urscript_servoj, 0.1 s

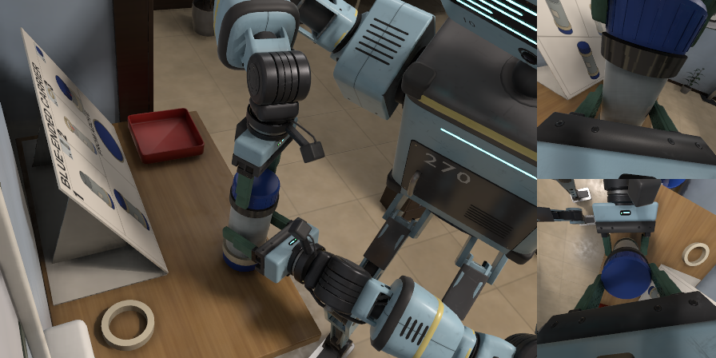R joints -15 124 54 123 -68 81 -40, 412 -274 191, 1 0 -100, 99 12 1, 75. L joints 84 0 -79 83 102 -22 132, 411 -281 90, -9 -98 -17, -100 9 0, 71. Torso joints 387. Camera 930 27 782, -64 -35 -69, -59 79 15
servoj([-0.2670, 2.1593, 0.9441, 2.1486, -1.1812, 1.4175, -0.6939]) # right
rq_move(81) # right
servoj([1.4714, -0.0087, -1.3860, 1.4521, 1.7808, -0.3872, 2.3052]) # left
rq_move(89) # left
set_torso([0.387])

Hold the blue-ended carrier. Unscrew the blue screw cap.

servoj([-0.3170, 2.1417, 1.0067, 2.1375, -1.1843, 1.4545, -1.1690]) # right
rq_move(104) # right
servoj([1.4753, -0.0088, -1.3862, 1.4526, 1.7799, -0.3883, 2.3077]) # left
rq_move(112) # left
set_torso([0.386])
